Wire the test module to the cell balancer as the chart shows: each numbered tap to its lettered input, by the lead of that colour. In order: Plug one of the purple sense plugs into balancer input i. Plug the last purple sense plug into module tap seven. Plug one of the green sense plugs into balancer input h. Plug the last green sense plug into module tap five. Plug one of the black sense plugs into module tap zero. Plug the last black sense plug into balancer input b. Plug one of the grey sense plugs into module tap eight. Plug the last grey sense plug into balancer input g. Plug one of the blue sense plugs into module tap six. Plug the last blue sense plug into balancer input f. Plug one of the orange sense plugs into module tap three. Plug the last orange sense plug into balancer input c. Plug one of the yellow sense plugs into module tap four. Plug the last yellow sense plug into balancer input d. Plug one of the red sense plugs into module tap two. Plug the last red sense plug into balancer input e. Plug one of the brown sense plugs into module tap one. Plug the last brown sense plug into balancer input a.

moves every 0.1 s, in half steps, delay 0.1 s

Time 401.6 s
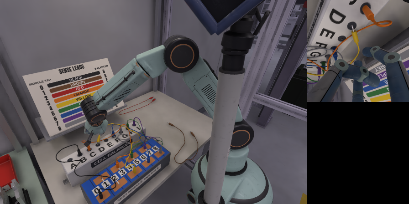C533 R438641402482588545429457556028t500528603i516509647m484510646e522537380

R495500514462540492500
R497502514460538494500
R497500516456536494500
R497502516454534494500
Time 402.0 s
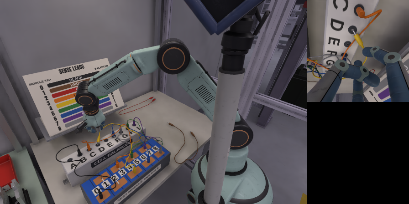C533 R438641404497598520448482584028t500528602i516509647m484510646e518541386

R497504516454532496500
R499506516452532498500
R499506516450530498500
R499510516450528500500
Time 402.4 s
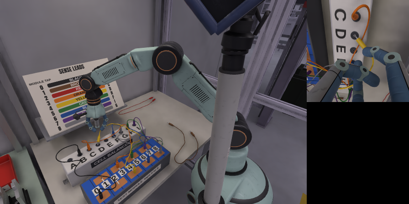C533 R437642406500599485470515594028t500528603i516509647m484510646e515546396

R497516516458522500500
R499520514470514499500
R498514508484508501500
hold
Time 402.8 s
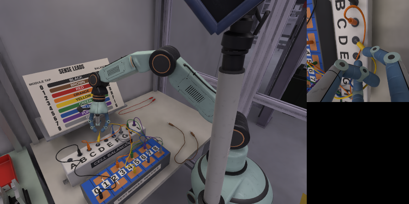C533 R437645408496591459484540590028t500528602i516509647m484510646e513552406

hold
hold
hold
R502506494
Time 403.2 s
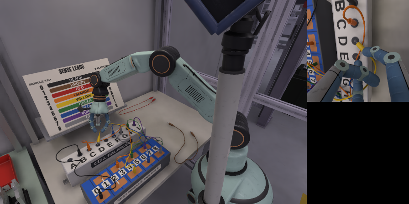C533 R436645408495591458484541590028t500528603i516509647m484510646e513553406

R501514488502500500500
R499522486504500500500
R499526486506500500500
R498530490506502500500
